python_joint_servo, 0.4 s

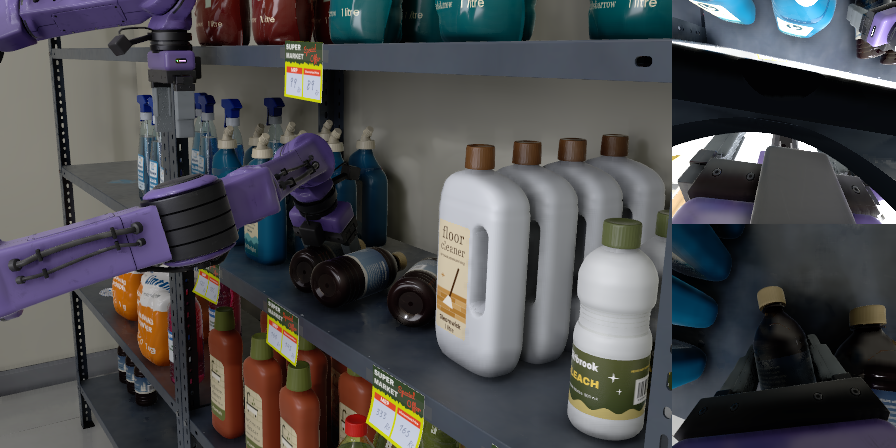R joints 104 17 80 62 74 77 -2, 697 -48 23, 42 21 -88, 45 -90 0, 64. L joints 159 10 40 71 20 -121 75, 477 111 250, 0 0 -100, 0 -100 0, 94. Torso joints 659. Camera 73 -1064 371, 51 83 -23, 85 -52 0
right.servo_j([1.820, 0.294, 1.399, 1.075, 1.296, 1.338, -0.042])
right.gripper.move(0.064)
left.servo_j([2.767, 0.182, 0.702, 1.234, 0.350, -2.119, 1.305])
left.gripper.move(0.094)
torso.move(0.659)

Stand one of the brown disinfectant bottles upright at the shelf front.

right.servo_j([1.862, 0.429, 1.417, 1.342, 1.147, 1.180, 0.275])
right.gripper.move(0.055)
left.servo_j([2.770, 0.184, 0.703, 1.238, 0.350, -2.118, 1.306])
